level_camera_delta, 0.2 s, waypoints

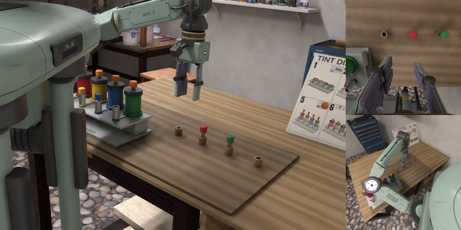R 64 312 989, -1 100 0, 76 1 -64, 42. Base. Camera 498, 2 36 93, 100 -6 0

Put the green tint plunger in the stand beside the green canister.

R589544474501499499500 B500500500
